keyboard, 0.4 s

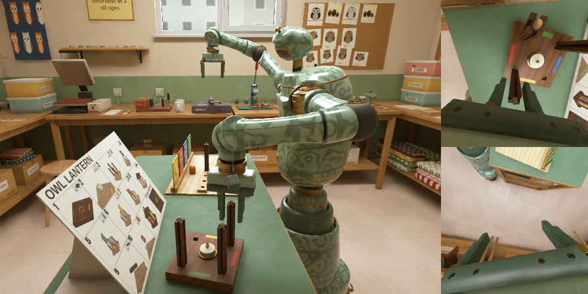R -43 85 1541, -1 100 -1, -88 -2 -48, 110. L 25 370 576, 0 100 0, -97 0 23, 34. Base. Camera 481, 0 31 95, 100 0 0

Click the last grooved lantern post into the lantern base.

L> a1 r48 w4
